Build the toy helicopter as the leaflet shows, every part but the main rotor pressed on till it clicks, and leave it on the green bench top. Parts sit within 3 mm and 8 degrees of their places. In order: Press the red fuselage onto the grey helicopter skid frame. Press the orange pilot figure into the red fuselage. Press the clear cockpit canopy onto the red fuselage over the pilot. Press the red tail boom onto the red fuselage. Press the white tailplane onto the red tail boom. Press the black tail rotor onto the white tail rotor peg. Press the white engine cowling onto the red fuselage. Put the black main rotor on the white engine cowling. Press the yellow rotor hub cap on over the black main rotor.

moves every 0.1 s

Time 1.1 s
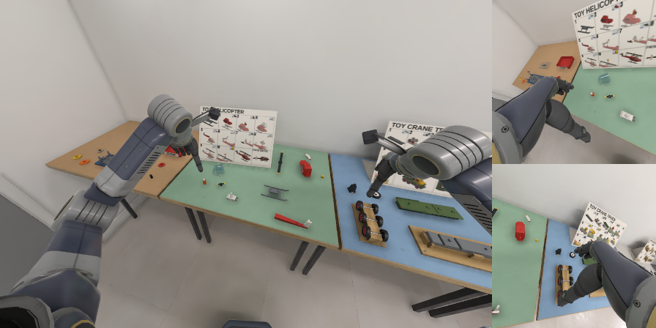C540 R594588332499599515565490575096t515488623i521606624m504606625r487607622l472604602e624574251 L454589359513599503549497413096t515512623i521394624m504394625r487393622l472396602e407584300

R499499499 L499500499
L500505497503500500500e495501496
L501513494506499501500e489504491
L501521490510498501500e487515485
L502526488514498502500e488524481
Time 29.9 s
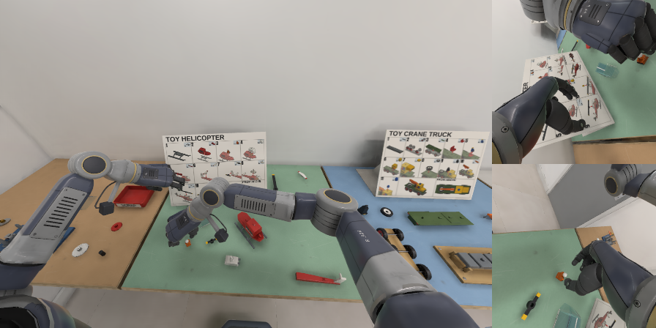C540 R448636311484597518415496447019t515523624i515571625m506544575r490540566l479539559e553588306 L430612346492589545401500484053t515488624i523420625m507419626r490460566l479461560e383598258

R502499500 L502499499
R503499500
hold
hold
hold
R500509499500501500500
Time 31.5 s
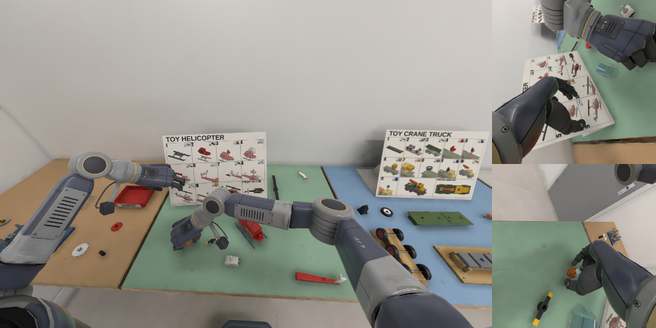C540 R448647312484597519414496449016t514525624i515569625m506544575r490540566l479539559e552594303 L430612346492589545401500483053t515488624i523420625m507419626r490460566l479461560e383598258

Rt501505500i500495500e499496502
Rt501505500i500495500
Rt500504500i500495500
Rt500504500i500495500
Rt500504500i500495500
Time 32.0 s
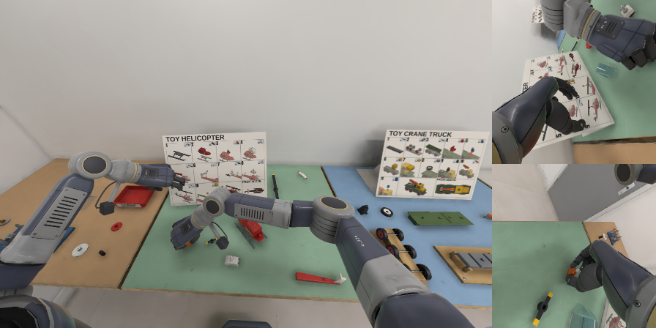C540 R448647312484597519414496449006t515532624i515562625m506543575r490540566l479539559e552593304 L430612346492589545401500483053t515488624i523420625m507419626r490460566l479461560e383598258

Rt500504500i501495500
Rt500505500
Rt501504499i501495499m500500499r500500499
Rt501509497i501491497m500500497r500500497l500500498
R501498499t501512495i502487495l501500497
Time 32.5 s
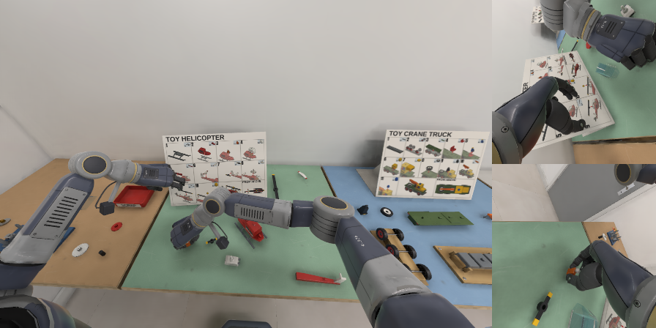C540 R448647312484597519414496449002t515534624i516559626m506544573r490540565l479539558e552593304 L430612346492589545401500483053t515488624i523420625m507419626r490460566l479461560e383598258

R501495499m500500497r500500497
R500488500t501514496i502487496m500500497r500500497l501501498
R503481500m500500497r500500497l501500498
R513477504500499500500m500500497r500500497l500500498
R525476509500498500500
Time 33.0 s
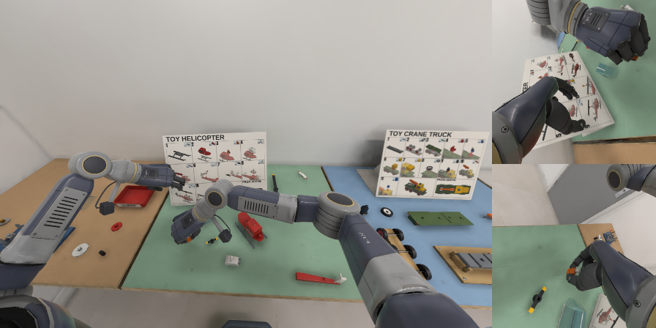C540 R451638314484597519414496449002t515534624i516559626m506544568r490540560l479539554e555590305 L430612346492589545401500483053t515488624i523420625m507419626r490460566l479461560e383598258

R535477512499497500500t502513496i502487495m500500497r500500497l500500498e527491501
R540481514499497500500
R542485515500497500500m500500497r500501498l500501498
R543487515500497500500
R543489515500497500500m500500497r500501499e529497493
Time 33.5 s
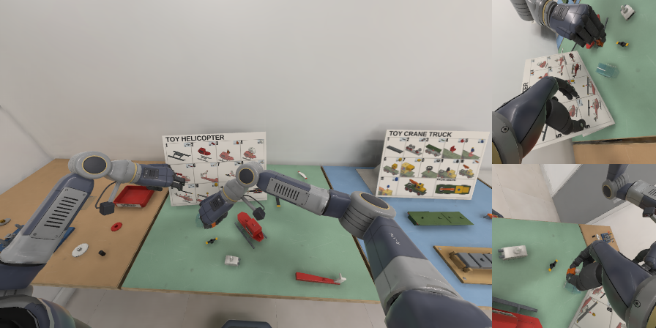C540 R473629322482597517417495444002t515534624i516559625m506544565r490541558l479540552e571588303 L430612346492589545401500484053t515488624i523420625m507419626r490460566l479461560e383598258

R544492515500497500500e527497492
R545495515500497499500m500501498r499501499l500501499e524499491
R544498514499497499500e522500490
R540504512500497500500e519502490
R534510509500497500500r500501499
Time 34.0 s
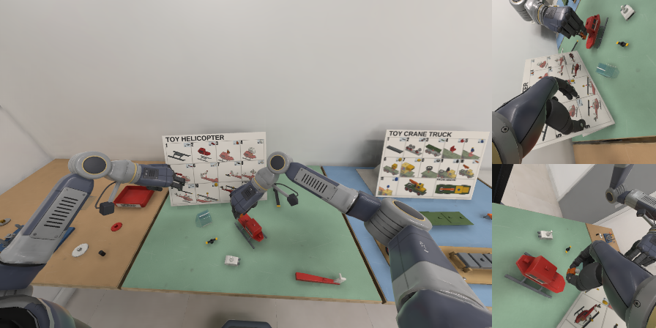C540 R496629330481597517421495439002t515534624i516559625m507545562r490541557l478541551e585588297 L430612346492589545401500484053t515488624i523420625m507419626r490460566l479461560e383598258

R521516503
R508517498
R501511497
R500503499
hold
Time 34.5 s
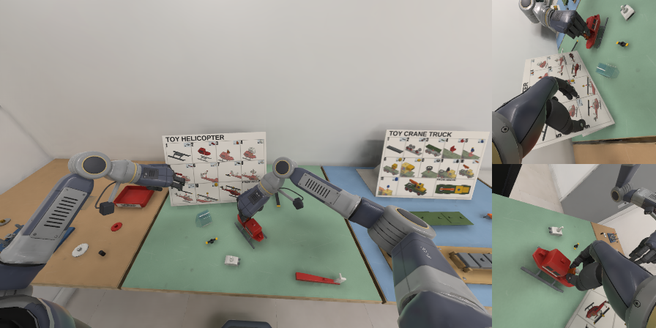C540 R499634330482597516421495439002t515534624i516559625m507545562r490542556l478541551e588592295 L430612346492589545401500483053t515488624i523420625m507419626r490460566l479461560e383598258

hold
R501500499501499500500
R502500498502498501500
R502501498502497501500
R502501499501497501500
hold
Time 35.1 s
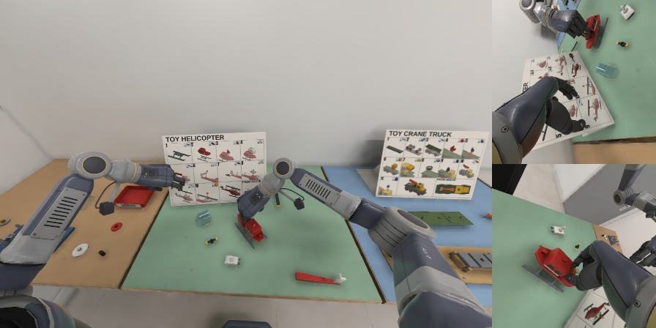C540 R500635330480596517424496435002t515534624i516559625m507545562r490542556l478541551e588592294 L430612346492589545401500483053t515488624i523420625m507419626r490460566l479461560e383598258

R501501498
R501502498
R501503499
R501503500
R501503499
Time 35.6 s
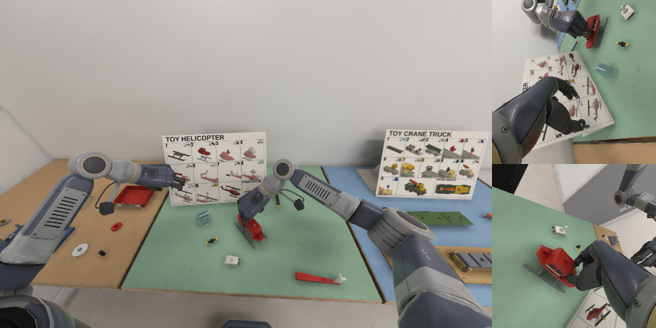C540 R500636330480596517424495435002t515534624i516559625m507545562r490542556l478541551e588593294 L430612346492589545401500483053t515488624i523420625m507419626r490460566l479461560e383598258

R501503499
R501503499
R501504499
R501505499
hold
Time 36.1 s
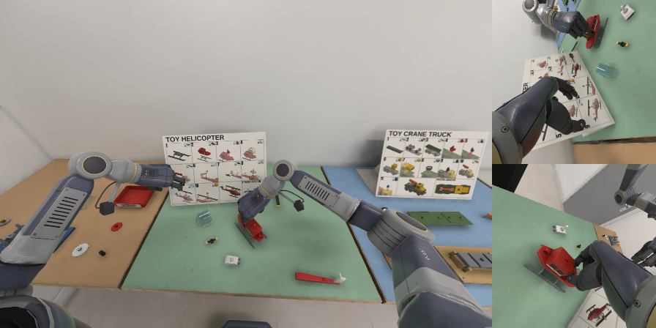C540 R500637330479596518424495435002t515534624i516559625m507545562r490542556l478541551e588594294 L430612347492589545401500483053t515488624i523420625m507419626r490460566l479461560e383598258

hold
R501502499
R501499499e501496501
R500497499
R500495499
L501499498
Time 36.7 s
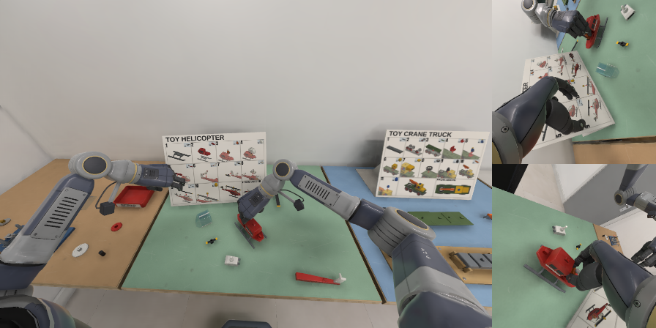C540 R500636330480596517424496435002t515534624i516559625m507545562r490542556l478541551e588593294 L430612346492589545401500484053t515488624i523420625m507419626r490460566l479461560e383598258

hold
hold
R501499499
hold
R501501499
R501503499
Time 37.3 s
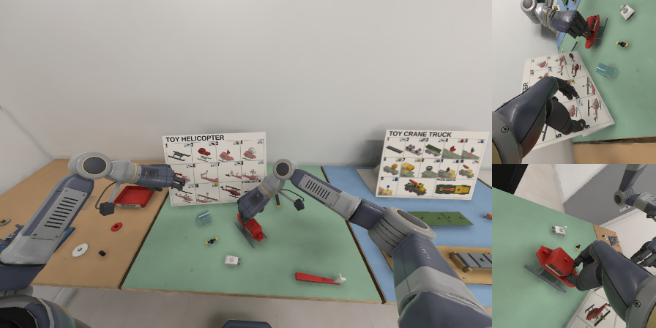C540 R500636330480596517424496435002t515534624i516559625m507545562r490542556l478541551e588593294 L430612346492589545401500483053t515488624i523420625m507419626r490460566l479461560e383598258

R501503499
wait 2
Rt502510497i502490497r500501500 Lt500502500i501497500m500498500
Rt501503499i501497499
Rt500499500i500501500r500499500
Rt500498500i499502500r500499500
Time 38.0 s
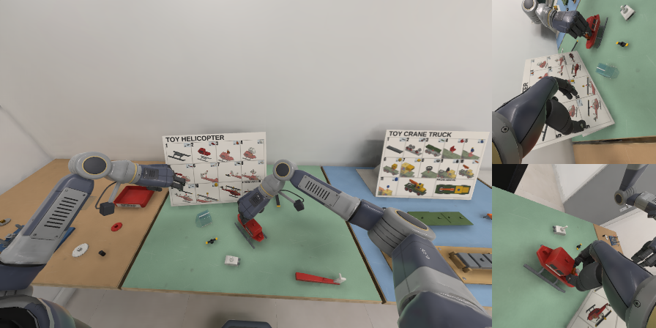C540 R500637330480596517424496435005t515533625i516561626m507545562r490542556l478541551e588593294 L430612346492589545401500483057t515489624i524417625m507417626r490460566l479461560e383598258

Rt500497500i499503500
Rt500496500i499504500
Rt500492500i500508500m500499505r500500503l500500503
Rt500494500i500506500m500499504r500499504l500499503
Rm500499508r500499507l501498506
Rm500500505l500499503
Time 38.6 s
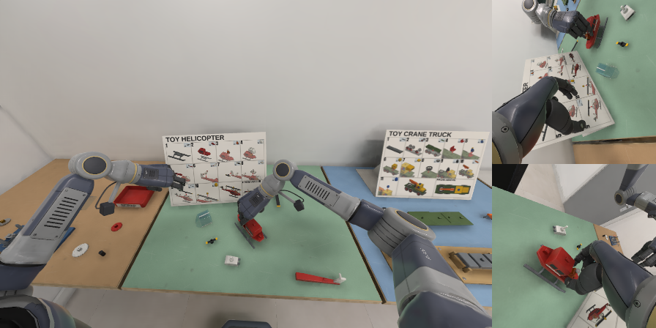C540 R500637330480596517424496435016t515525624i515569626m507544567r490541561l478540555e588593294 L430612346492589545401500483057t515489624i524417625m507417626r490460566l479461560e383598258

R501496499r500499504l500500503
R502481498m500500502r500500502l500500502 L504501498499497498500
R505467496501501500500m500500502r500500502 L507504497499493495500
R509468496502504500500m500500502e512486499 L508506495499489493500
R513477497502507500500m500500502l501500501e515489495 L510506495498486491500
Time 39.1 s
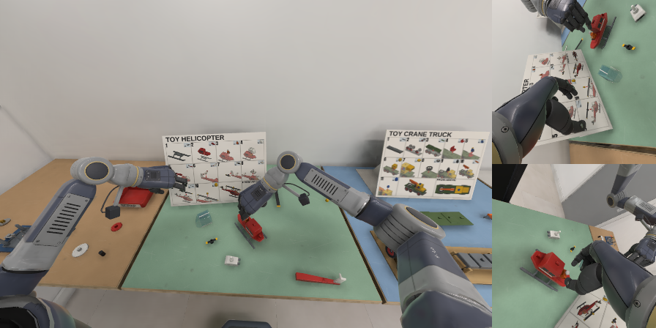C540 R502626329480596519422497437016t515525624i515569626m507544572r490540565l478540558e591589294 L432614345494590543404506474057t515489624i524417625m507417626r490460566l479461560e384602255

R517483498502509500500e517493491 L510506496497485490500
R519486499502509500500e518496488 L509506496496485491500
R520488500502509500500l500499501e518496487 L509505496496485491500
R521489500503510500500 L508505496497485491500
R522491500503510500500 L507505496497485491500
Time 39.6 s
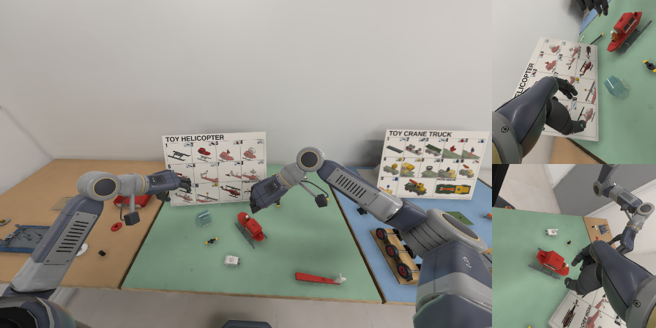C540 R512618330484595527412499452016t515525624i515569626m507543574r490540566l479539560e601586287 L437618343499593536418520447057t515489624i524417625m507417626r490460566l479461560e388609250

R522491499503510501500 L507504497496486491500
R523492500503510501500 L506504497496486491500
R523492500503509500500 L506504497496485491500
R523492500504509500500e516498480 L506504497496485491500e509510494
R524493500504510501500e516498478 L506504497496485491500e509510495
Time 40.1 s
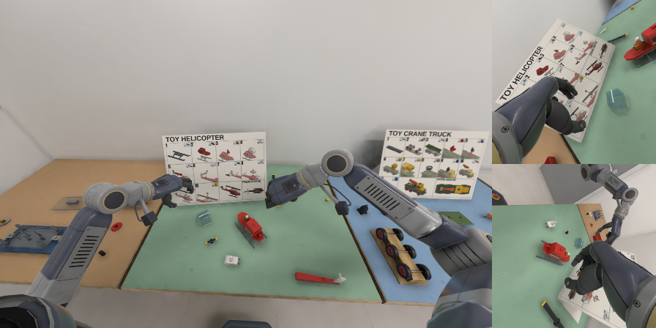C540 R525614331489593535405501469016t515525624i515569626m507543574r490540566l479539560e610586276 L440620342507595529440527424057t515489624i524417625m507417626r490460566l479461560e394616247

R525493500504510501500 L506504496496485491500
R526492500504509501500 L505504497496485491500
R527491500504509501500 L505504497496485491500
R526491501503509501500 L506505497496485491500
R521492500503507500500e508498483 L506504497496486491500
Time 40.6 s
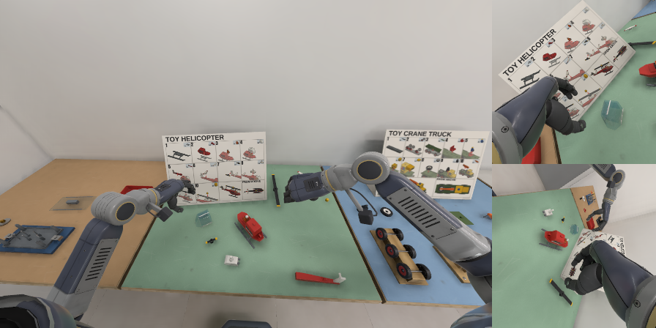C540 R539609332494590543401500487016t515525624i515569626m507543574r490540566l479539560e617587264 L444623341516595525470529409057t515489624i524417625m507417626r490460566l479461560e402623244

R515494500502504500500e506498488 L505504497495486491500
R507496500e502499496 L505505496495485491500
R502499500e501499499 L506505496495485491500
R500500499 L506505496495485492500
L506505497496485492500
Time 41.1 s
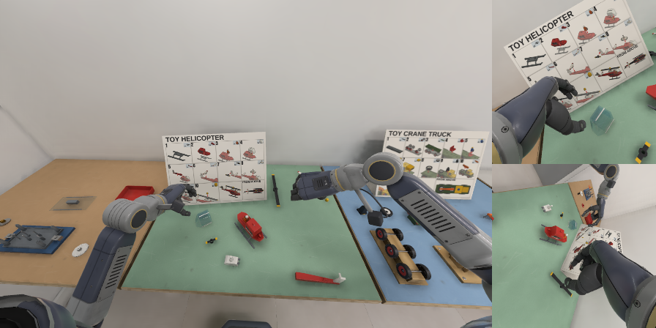C540 R543608332496589545400500490016t515525624i515569626m507543574r490540566l479539560e619587260 L447626339526594522502522403057t515489624i524417625m507417626r490460566l479461560e411630243

L506505496496486491500
L506506495495486491500e515507499
L507506496495485491500
L508506496495485492500
L508507495494485492500
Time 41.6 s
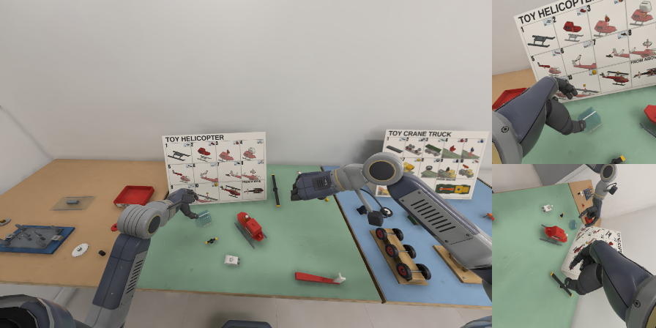C540 R543608332496589545400500490016t515525624i515569626m507543574r490540566l479539560e619587260 L452629338536591523532511406057t515489624i524417625m507417626r490460566l479461560e421634242

L508508494494486492500
L508507495496489494500
L506505496497492496500
L503502498498496498500
hold
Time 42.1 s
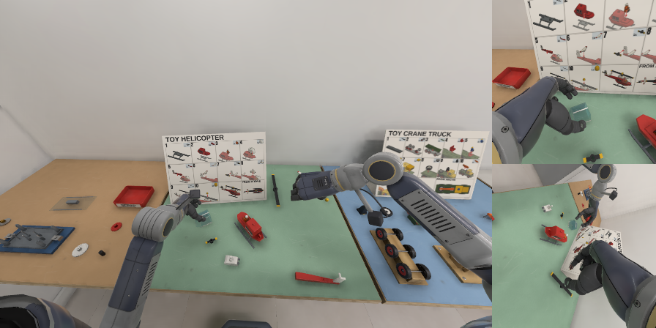C540 R543608332496589545400500490016t515525624i515569626m507543574r490540566l479539560e618586260 L455632336541588523550500413057t515489624i524417625m507417626r490460566l479461560e427636242

L499500499
L499500498500500500500
hold
hold
hold
R499499499 L499500500
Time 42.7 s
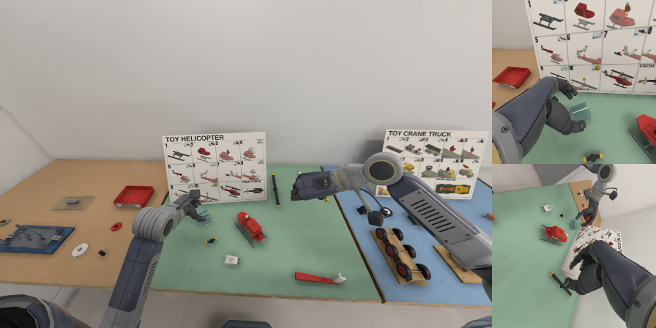C540 R543608332496589545400500490016t515525624i515569626m507543574r490540566l479539560e618587260 L455632336540589523550500413057t515489624i524417625m507417626r490460566l479461560e428636242

R498499499
hold
hold
hold
L501509501
L502517502
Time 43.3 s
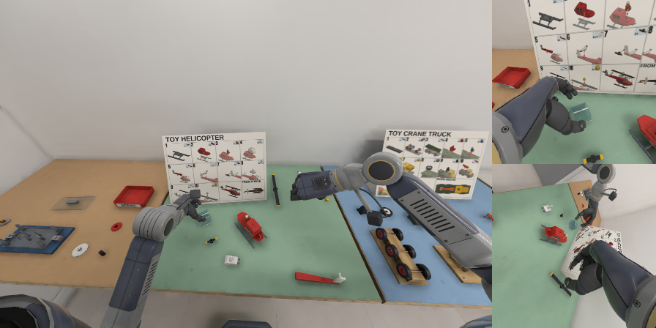C540 R543608332496589545400500490016t515525624i515569626m507543574r490540566l479539560e618586261 L455634336540589523550500413057t515489624i524417625m507417626r490460566l479461560e429636241

L503519502e528505485
L503518502501499500500e533504486
L503514501
L502510500
L501506499
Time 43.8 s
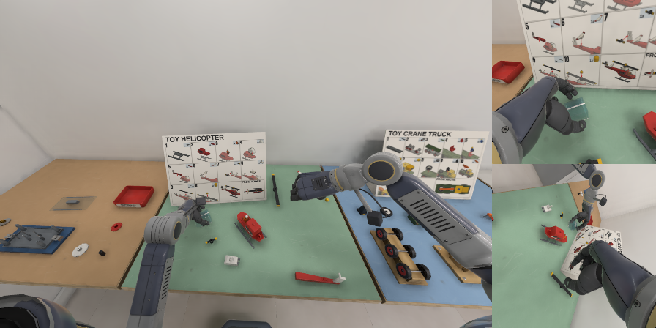C540 R543608332496589545400500490016t515525624i515569626m507543574r490540566l479539560e618586261 L457642338540588524550500413057t515489624i524417625m507417626r490460566l479461560e447638235

hold
L499500499
hold
hold
Lt500496500i500504500m500505500
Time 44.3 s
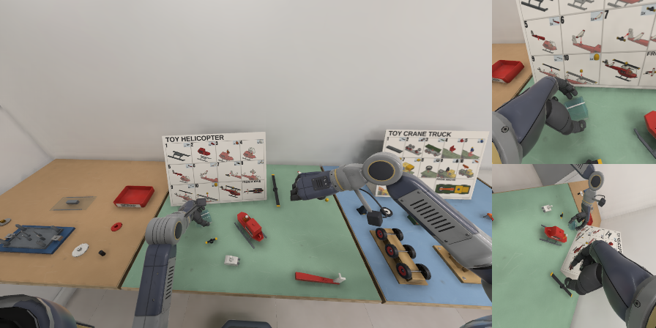C540 R543608332496589545400500490016t515525624i515569626m507543574r490540566l479539560e618586261 L457643338540588524550500414057t515489624i524417625m507417626r490460566l479461560e450638235

L500501499t500495500i500505500
Lt500495500i500505500m500505500
Lt500496500i500505500m500506500
L499499498t500496500i500505500m500506500
Lt500496500i500505500m500506500
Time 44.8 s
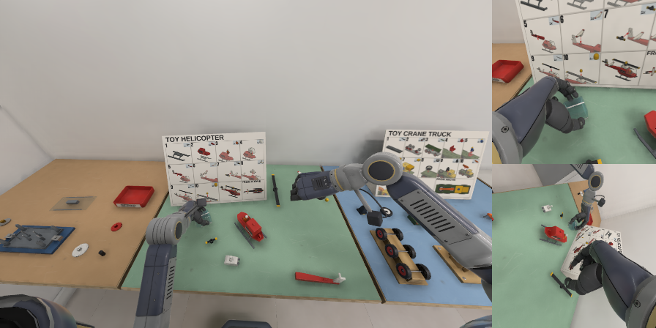C540 R543608332496589545400500490016t515525624i515569626m507543574r490540566l479539560e618587261 L457643338540588524550500414043t515483625i524425625m507426626r490460566l479461560e451638234

Lt500496500i500505500m500506500
Lt500496500i500505500m500506500
Lt500501500i500505500m500501500
Li500505500
L499499499t500494499i499502500m499504499
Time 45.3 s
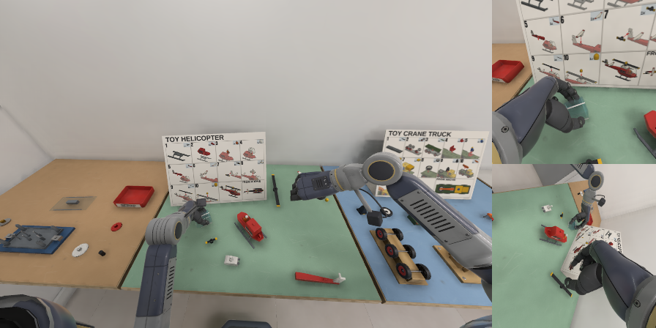C540 R543608332496589545400500490016t515525624i515569626m507543574r490540566l479539560e618587261 L457643338540588524550500414037t515483625i524431626m507430626r490460566l479461560e451638234

L499490499t501484497i499504499m499508497r500500498l500500498e457500508
L500480499500501499500t502476495i499507498m499511496r500500497l500500497e437498517
L503479499500507499500t502476494i499510497m500512496e446494521
L508482499500513500500r500500497l501500497e459491520
L512484499500516500500r500500497e466490519
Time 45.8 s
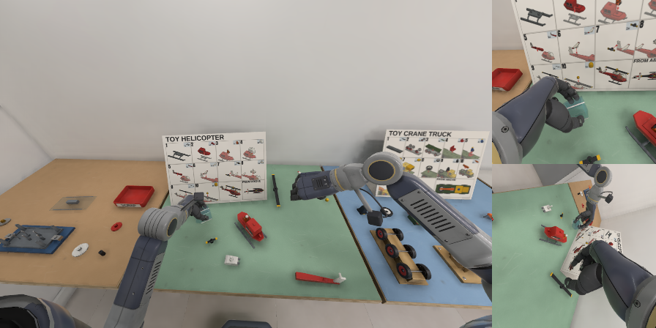C540 R543608332496589545400500490016t515525624i515569626m507543574r490540566l479539560e619586261 L459635337543588519541500409033t515479624i524431625m507431626r490460563l479461557e428636242

L515485499500517500500l501499498e471490520
L516487498500517500500r500500497l500500498e474489520
L516488498500518499500e477488519
L517488498500518499500r500499497l500500498e481488519
L518489499501517499500e483488520
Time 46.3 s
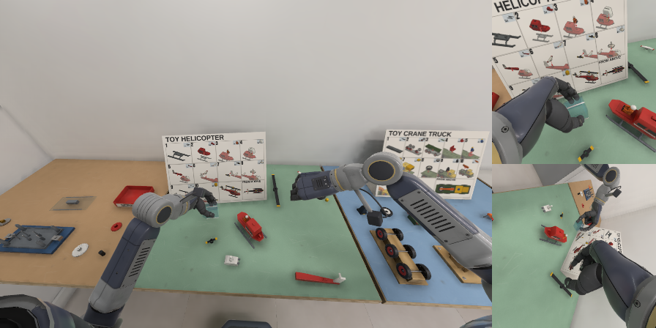C540 R543608332496589545400500490016t515525624i515569626m507543574r490540566l479539560e618586260 L468628336547588504509500400033t515479624i524431625m507431626r490460559l479461554e414630253

L519490499501517500500e486487521
L519491498500518500500m499513495r500499498l500499499e488487522
L519492498500518499500e491487521
L519492498500517499500
L519493498500517500500t501477495r500499499l500499499
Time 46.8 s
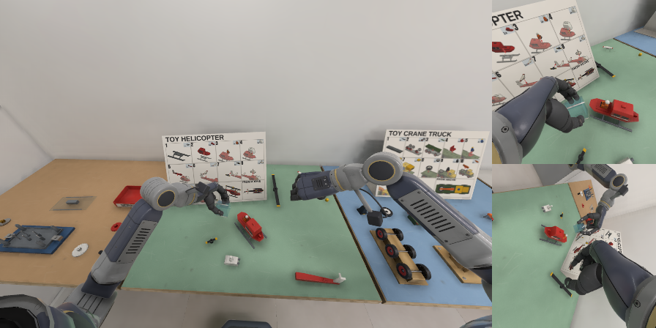C540 R543608332496589545400500490016t515525624i515569626m507543574r490540566l479539560e618586260 L479623335546588488476500403033t515479624i524431625m506431625r490459557l478459552e408622265

L519494498501517500500
L519495498501517499500
L519495499500517499500
L519496499500518500500
L518498498500518500500
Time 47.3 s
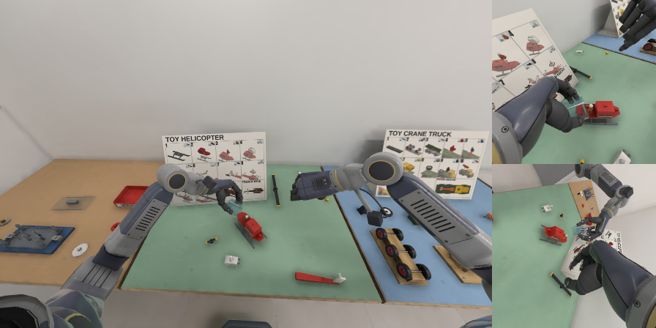C540 R543608332496589545400500490016t515525624i515569626m507543574r490540566l479539560e618586260 L489621334539588474445500417033t515480625i524431625m506431625r490458556l478459551e408616277

L517500498500517500500
L516502498500517500500
L514504498500516499500e506491515
L511508498500513499500
L506520498501507500500
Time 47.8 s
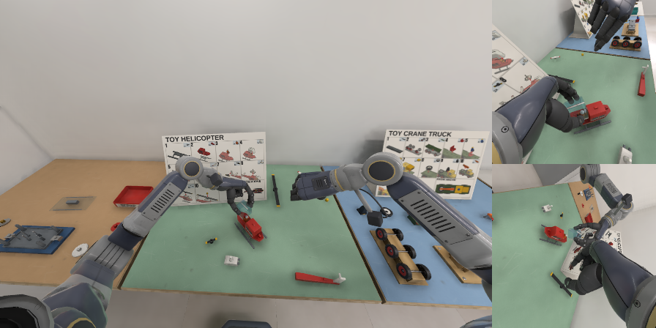C540 R543608332496589545400500490016t515525624i515569626m507543574r490540566l479539560e618586260 L497623333530588463422500437033t515480625i524431625m506431625r490458556l478459551e412611286

L502528497
L499520498500500500500
hold
hold
L500499499
hold
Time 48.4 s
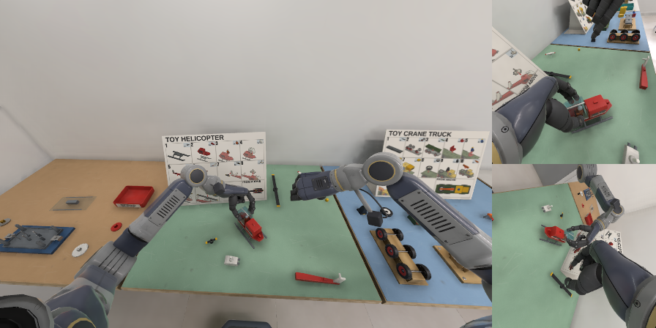C540 R543608332496589545400500490016t515525624i515569626m507543574r490540566l479539560e618586260 L498631333529588463421500439033t515480625i524431625m506431625r490458556l478459551e413615283

hold
L501501498501500499500
L501503497
L501504498
L500503499501500500500
L500503499
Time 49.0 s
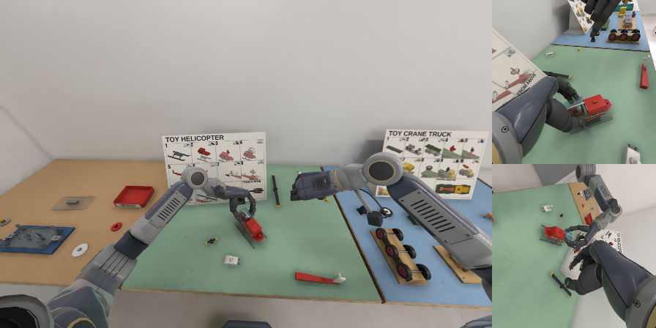C540 R543608332496589545400500490016t515525624i515569626m507543574r490540566l479539560e618586260 L499633332530588464421501439033t515480625i524431625m506431625r490458556l478459551e413616282

L500503499
L500504499
L499504498
L499504499
L500505499t500477494m500512496r499499500
